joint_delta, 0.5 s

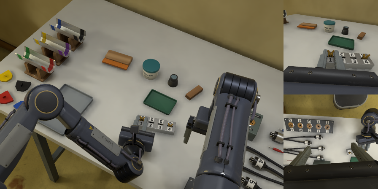R joints 6 10 7 82 -21 88 2, 430 -314 271, 0 0 -100, 0 100 0, 110. L joints -17 79 33 92 -143 90 -54, 582 -87 41, 95 15 -27, 15 -99 -3, 18. Torso joints 481. Camera -21 -249 989, 59 17 -79, 35 -94 6

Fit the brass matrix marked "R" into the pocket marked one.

L500506495498497499505515
